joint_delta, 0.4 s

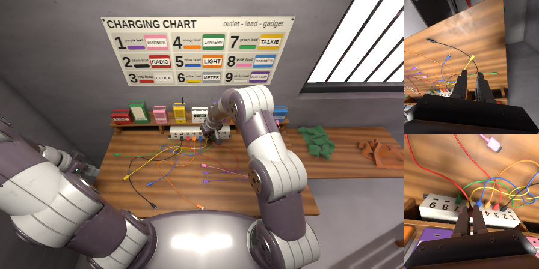R joints -17 45 10 89 9 18 -19, 551 -30 934, 27 13 -95, -45 89 -1, 12. L joints 56 21 5 122 30 38 -109, 302 420 1028, 24 -20 -95, 48 87 -6, 23. Torso joints 750. Base. Head 0 52. Camera 18 2 1619, 61 0 -79, 0 -100 0

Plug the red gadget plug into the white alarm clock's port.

R445510476466303551897488 B500500500
